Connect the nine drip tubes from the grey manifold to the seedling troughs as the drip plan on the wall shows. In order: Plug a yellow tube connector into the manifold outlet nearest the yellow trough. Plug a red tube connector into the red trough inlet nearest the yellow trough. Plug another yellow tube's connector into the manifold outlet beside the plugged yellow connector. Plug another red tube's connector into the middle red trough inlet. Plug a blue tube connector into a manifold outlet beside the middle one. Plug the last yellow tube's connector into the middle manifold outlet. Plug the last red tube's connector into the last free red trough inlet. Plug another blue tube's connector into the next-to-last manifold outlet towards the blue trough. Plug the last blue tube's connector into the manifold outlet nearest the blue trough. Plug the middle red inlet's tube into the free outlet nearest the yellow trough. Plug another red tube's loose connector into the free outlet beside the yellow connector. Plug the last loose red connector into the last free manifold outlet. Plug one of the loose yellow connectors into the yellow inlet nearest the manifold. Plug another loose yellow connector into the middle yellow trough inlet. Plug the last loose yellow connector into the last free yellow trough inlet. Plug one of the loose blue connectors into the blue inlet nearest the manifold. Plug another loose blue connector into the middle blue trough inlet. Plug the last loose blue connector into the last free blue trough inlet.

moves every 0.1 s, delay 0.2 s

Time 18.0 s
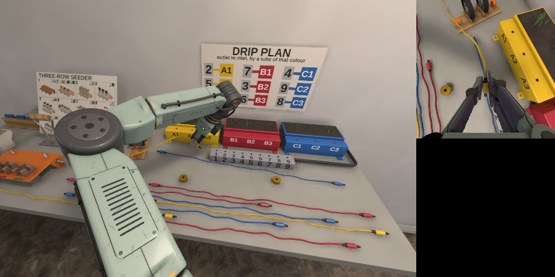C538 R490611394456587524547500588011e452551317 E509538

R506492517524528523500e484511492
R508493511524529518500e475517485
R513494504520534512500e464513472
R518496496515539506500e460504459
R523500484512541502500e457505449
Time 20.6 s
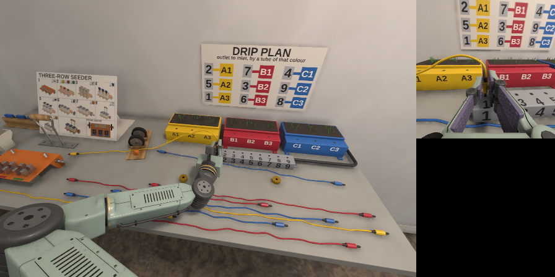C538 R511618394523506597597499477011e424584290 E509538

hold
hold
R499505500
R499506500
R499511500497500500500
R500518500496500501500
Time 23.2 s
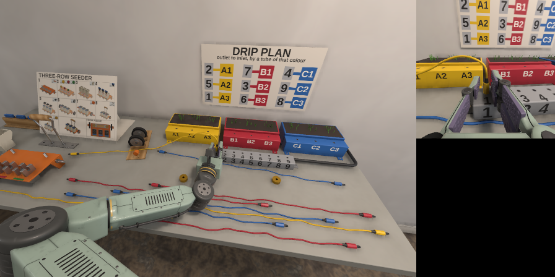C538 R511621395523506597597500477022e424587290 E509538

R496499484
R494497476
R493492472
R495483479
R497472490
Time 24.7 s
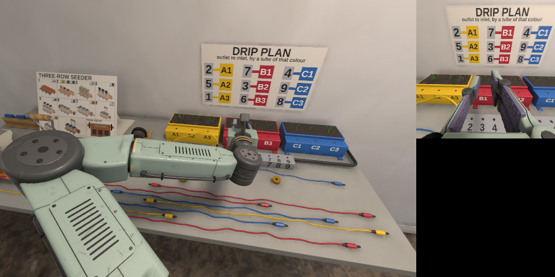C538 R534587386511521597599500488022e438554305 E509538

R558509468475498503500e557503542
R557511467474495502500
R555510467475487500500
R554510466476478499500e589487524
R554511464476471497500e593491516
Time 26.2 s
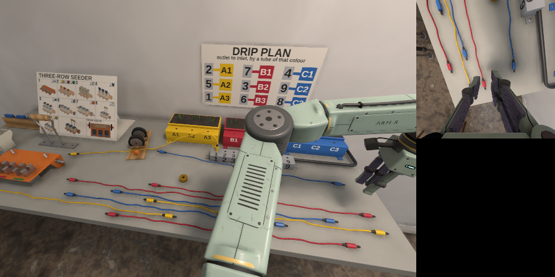C538 R619606334493600502533501595022e534557333 E509538

R515524492
R505515498
R501505500
hold
hold
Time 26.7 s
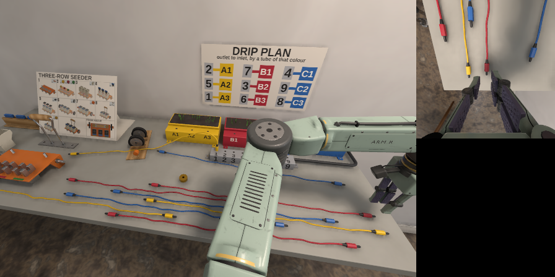C538 R629617328506600498515501599022e536566334 E509538

hold
R488514504
R478526506500501499500e475512510
R483530505e480513508
R495525501e495510503
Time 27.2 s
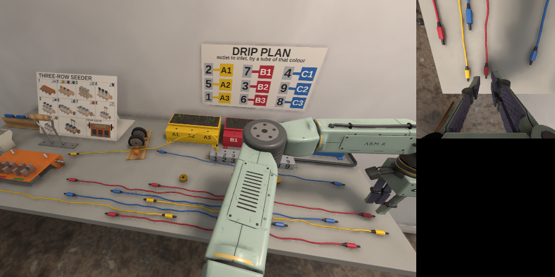C538 R626620329506600499516500599022e534567335 E509538

R501521499
R502517500
R501510500
R500503500
R500502500500501500478
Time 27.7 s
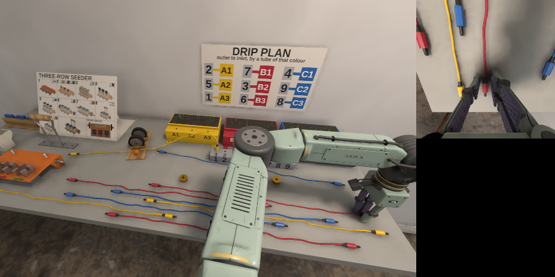C538 R624632330507600499516500599022e529573337 E509538

hold
hold
R500502499
hold
hold
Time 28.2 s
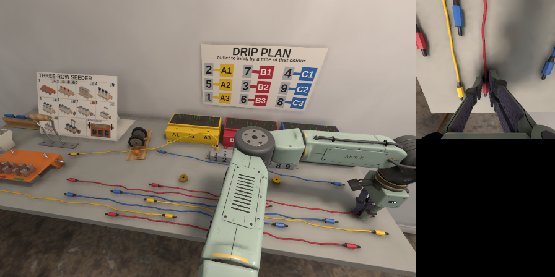C538 R624632330507600499517500599012e529574337 E509538

hold
hold
hold
hold
R500490499
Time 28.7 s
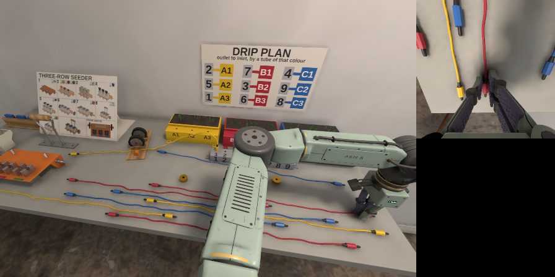C538 R624632330507600499517500599011e529574337 E509538

R499468499
R498463500
R499478501e501486498
Re501494499
hold
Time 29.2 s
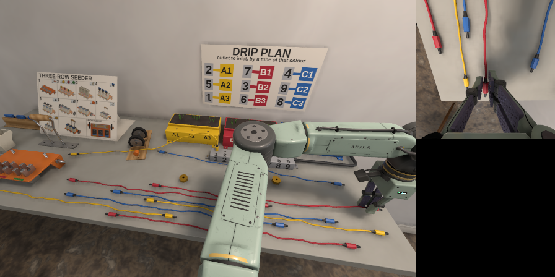C538 R623622330507600499517500599011e529570337 E509538

hold
R500488500
R499474501500499500500
R497460503500499499500e497480497
R493453507500502498500e493479498
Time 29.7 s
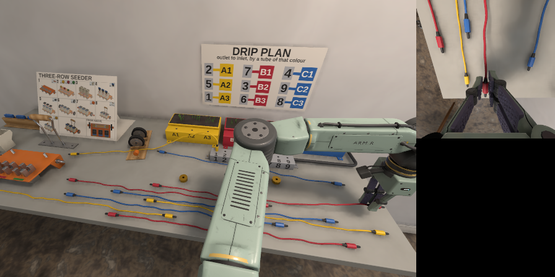C538 R623618330507600499517500599011e529567336 E509538

R484453518499516497500e485485501
R476460529498531497500e479492503
R469473536500538500500e482496503
R465483541503540505500e488495501
R463492541510538511500e490480496
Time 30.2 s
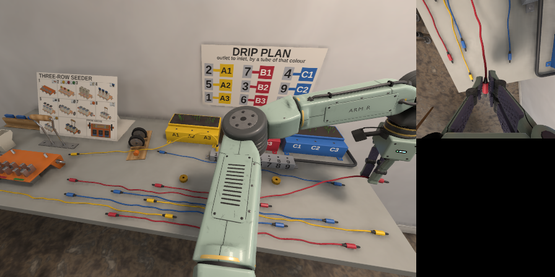C538 R615595340511599494545500589011e523560336 E509538

R461496543517536515500e487470493
R460498542524533516500e479474494
R459500542527530514500e468484498
R458503543531528512500e456492499
R457503544533525510500e447494497
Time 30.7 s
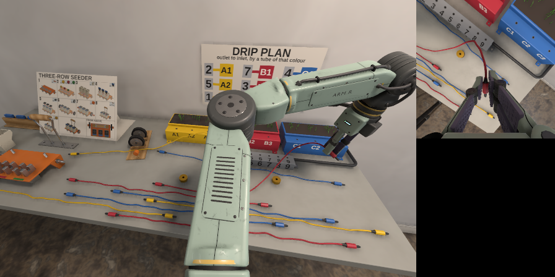C538 R597591360492598516588499547011e515550335 E509538

R455504544536520507500e440498494
R454504542536515504500e439512495
R452505540537509503500e444523495
R450506540537504502500
R451507537535503501500
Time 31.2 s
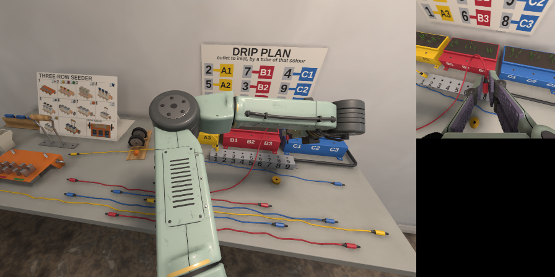C538 R571594385496563578600500505011e486549333 E509538

R450509535531504500500
R450513532520506499500
R450517531511508499500e455513476
R457520530508509499500
R467522527507509499500
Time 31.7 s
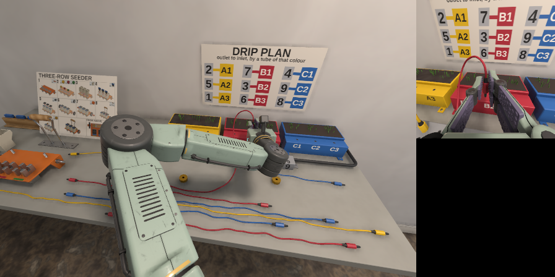C538 R544599404504517598600499496011e461559326 E509538

R481522523504506499500
R493518519502504500500
R499509512
R500502504
hold
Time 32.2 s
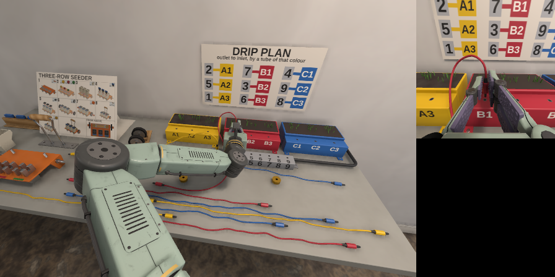C538 R532609416516508598599499484011e448568319 E509538

hold
R500500500
hold
hold
hold
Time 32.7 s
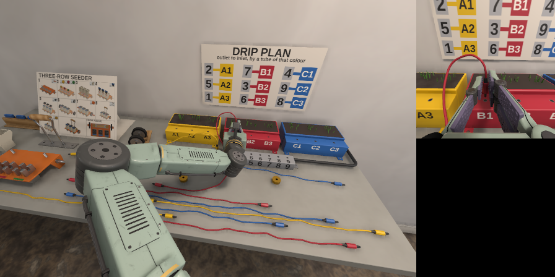C538 R532609417516509598599499484011e448569319 E509538

hold
hold
hold
hold
hold
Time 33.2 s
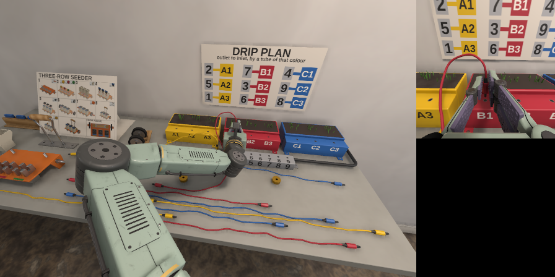C538 R532609417516509598599499485011e448569319 E509538

hold
hold
hold
hold
hold
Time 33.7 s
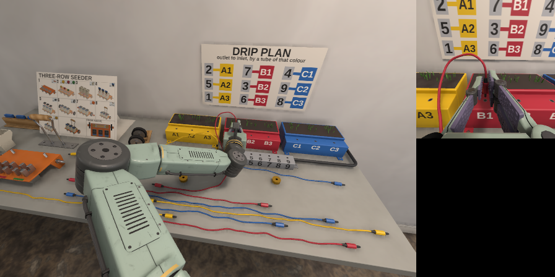C538 R532609417515509598599499485011e448569319 E509538

R500502499502500499500
R500505498504500498500
R499507499
R499508500501499500500
R500509500499499501500
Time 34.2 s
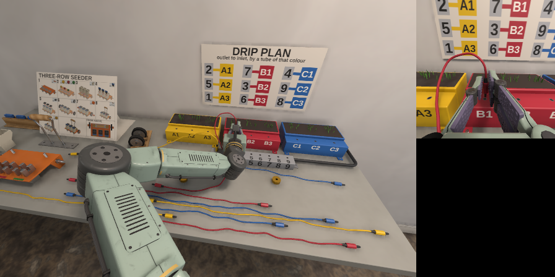C538 R532611416516505599599498484011e448572319 E509538

R501508500
R500507500
hold
hold
R500513501497501500500
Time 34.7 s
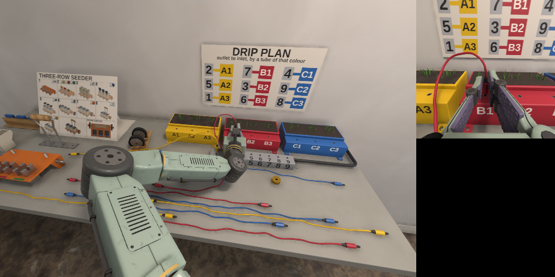C538 R532613416515504599599499485011e448574320 E509538

R500520501496501500500
R500524501495500500500
R500529501493500501500
R500529501
R500523501494500501500
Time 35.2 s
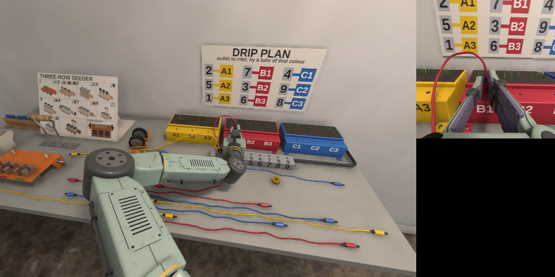C538 R532615417515505599599498485011e448577321 E509538

R500517501494500501500
R500509500496500501500e502492501
R500502500497500500500
R500497500499500500500
R500496500
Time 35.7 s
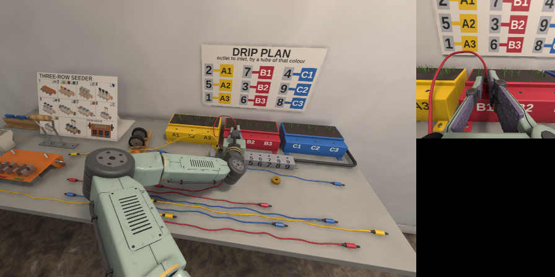C538 R532616416515505599599498485011e448576321 E509538

hold
hold
R500496499501500500511
hold
hold
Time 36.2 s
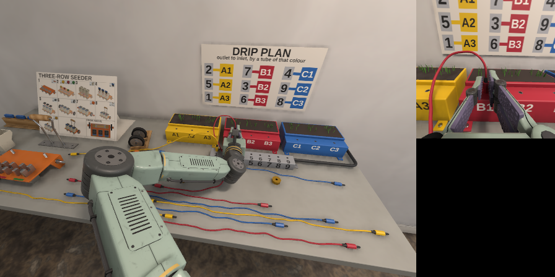C538 R532615416515506599599498485011e448575320 E509538

R500501500
hold
hold
R499501495
R498501488
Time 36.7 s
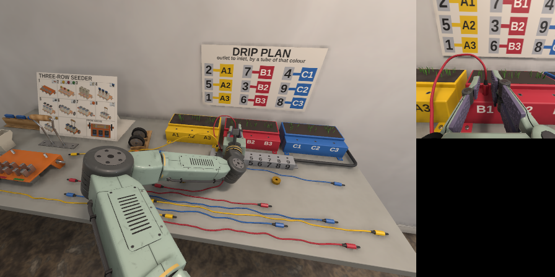C538 R532614416515505599599498485022e448575320 E509538

R497499479
R495495472
R495487474
R495478483
R491468491501500500500
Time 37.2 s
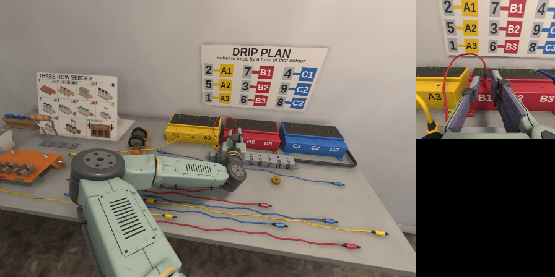C538 R531614408515505599599498485022e444574317 E509538

R483458494502499500500
R470456493500495500500e487461473
R457461492495488501500e487464470
R447470488490481501500e484479470
R443483481487477499500e485493475
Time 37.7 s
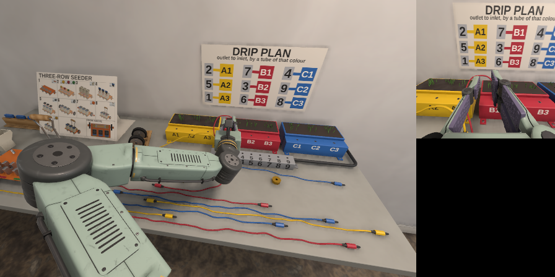C538 R520593401510505599600499490022e438559307 E509538

R441494472483473498500e489496480
R445503463480471496500e492504488
R451510455478470493500e495504493
R458516449476470489500e498494493
R465518445476470486500e498492492
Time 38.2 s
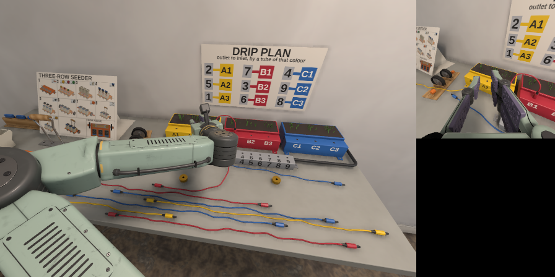C538 R490587386467534588594499535022e431553294 E509538

R471519441476471483500e496493487
R476522439476471479500e492495480
R481524439476471475500e489492470
R487525440478472471500e484505464
R492525445481473468500e480517458
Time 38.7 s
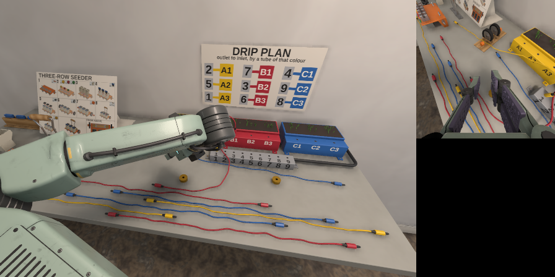C538 R475596359450573547567499574022e427550286 E509538

R496526451484474467500e481519452
R499524462488477469500e485520452
R501524473492482474500e488526460
R501523485495488482500
R501518493498494491500
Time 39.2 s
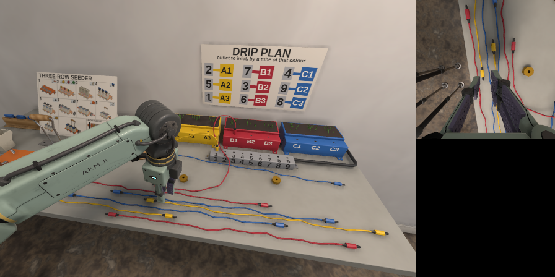C538 R471610330494600501523500597022e419557262 E509538

R501509498499498497500
hold
hold
hold
hold
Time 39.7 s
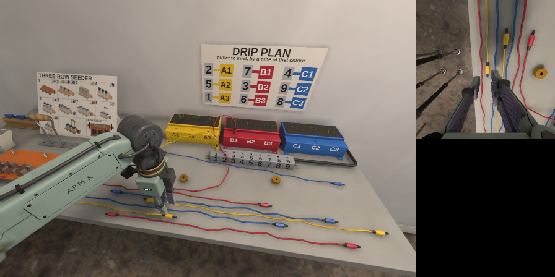C538 R472616328506600498515501599022e416565255 E509538

R494514506495500504496
R488528510491500507500
R491531507494500506500e502502519
R497525501e500505506
R500516498e499507500
R500511498e499506498
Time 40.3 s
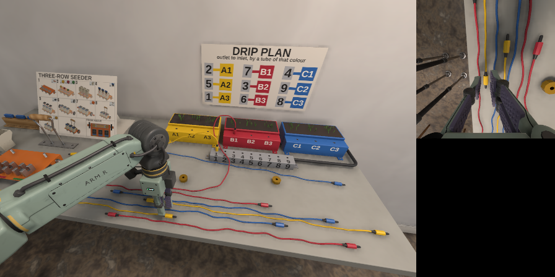C538 R469624330500600490515510598018e417565262 E509538

R499508499500500500500e499504498
R500507499e500502500
hold
R500504499500501500482
hold
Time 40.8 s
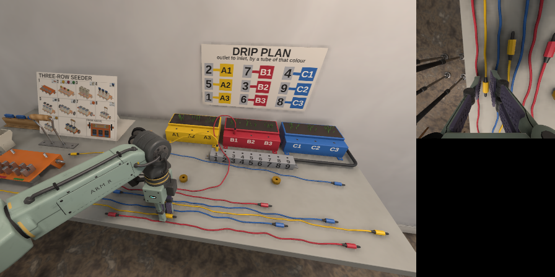C538 R468631330499600490515510598018e416568263 E509538

R500503499499500499500
hold
hold
hold
hold
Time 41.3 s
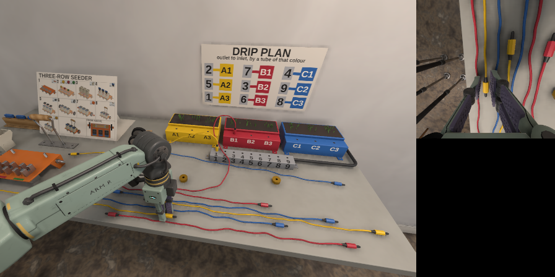C538 R468631330499600491515509598018e416568262 E509538

hold
hold
hold
hold
hold
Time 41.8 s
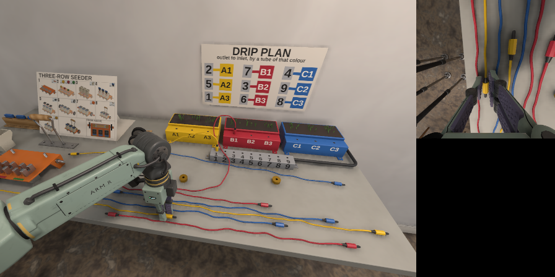C538 R468632330499599490515510598012e416568262 E509538

R500498501
R500479502
R500461502
R500469501
R501489500
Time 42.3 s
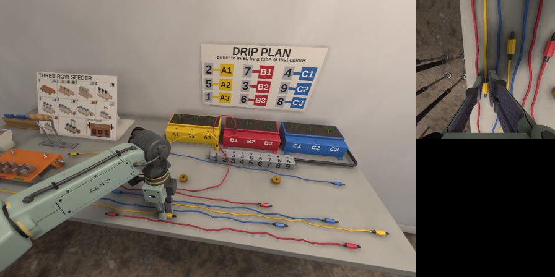C538 R468628330499599490515510598011e417567262 E509538

R500499501
hold
hold
R493492506501502502500e502491501
R485484514502506505500
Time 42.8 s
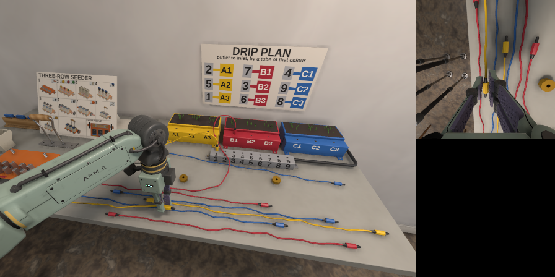C538 R468621330499599490515510598011e417564262 E509538

R478478525504512513500
R474476536507518521500
R480474546511522527500e514469525
R488472552515525530500e517467524
R501470553519526530500
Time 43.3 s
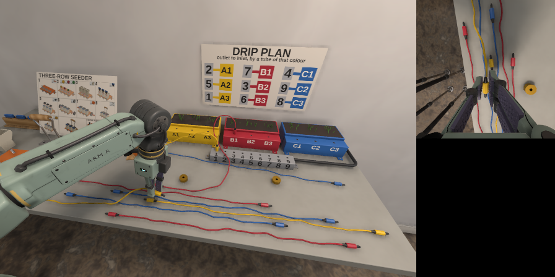C538 R460612341480598497530509595011e420556268 E509538

R514470553522526529500e512490525
R527471551524524527500e512497529
R537473547526522525500e512506534
R546475541527521522500e515505535
R552480536526522518500e514509533
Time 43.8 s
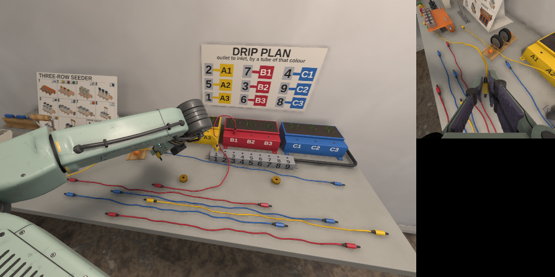C538 R462597368443569545566505575011e428546283 E509538

R558485530525526514500e509515526
R562491524524530510500e504515517
R566501516522534507500
R564513509519535504500
R557530504514535501500
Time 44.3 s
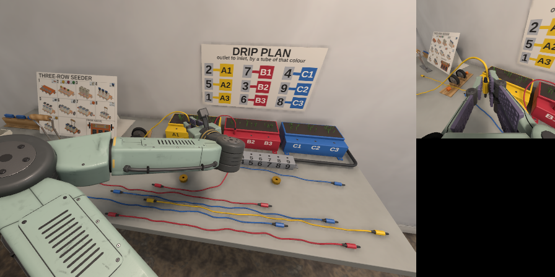C538 R490587387459519589591500541011e434551298 E509538

R548544501509533500500
R533550501502527500500e490530496
R521550504497520500500e493522497
R512541508495512501500e500515503
R507529510496504501500
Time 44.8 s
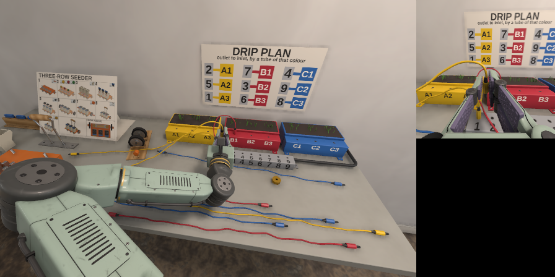C538 R517602390514497599599500486011e431566300 E509538

R503516506497501500500
hold
hold
hold
hold
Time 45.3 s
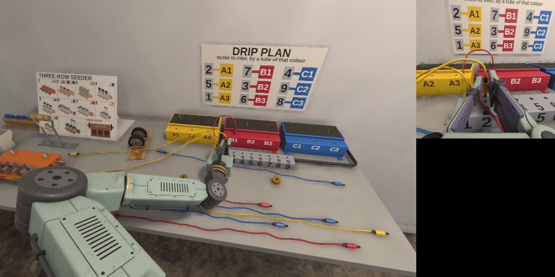C538 R520616394524502597597499476011e432572302 E509538

R500503500501500500500
R500505499502500499500
R500508499
R499509500
R500509500
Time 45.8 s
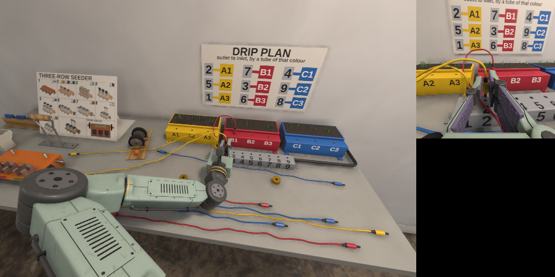C538 R520617393524501597597499476011e432573302 E509538

R500508500499500501500
hold
R500506501
hold
hold
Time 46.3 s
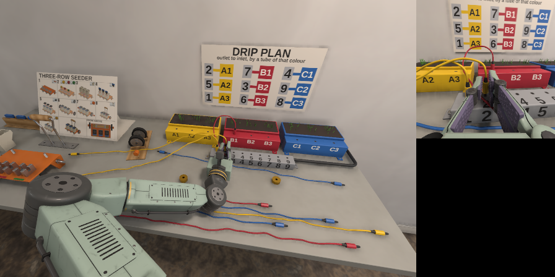C538 R520619393524500597597499476011e432576303 E509538

hold
R500511501498500500500
R500518501497500500500
R500524501495500501500
R500529501493500502500
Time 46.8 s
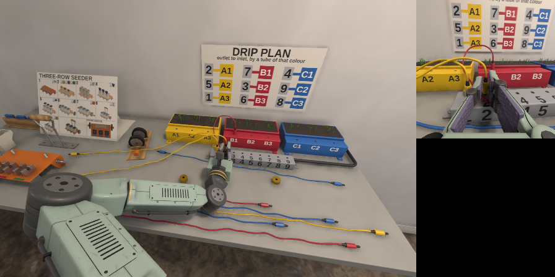C538 R520620394524500597597499476011e432577304 E509538

R499528501
R499524502493500501500
R499517501494500501500
R500509501495500501500
R500503501497500500500
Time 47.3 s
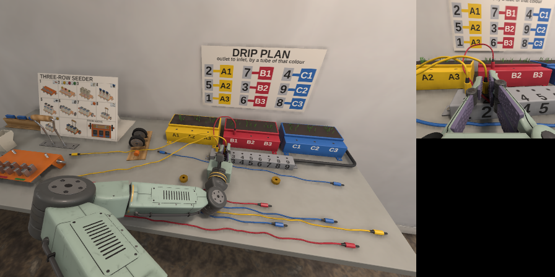C538 R520622394524499597597499476011e432580305 E509538

R499497500500500500500
R499496500
hold
R500496500
hold
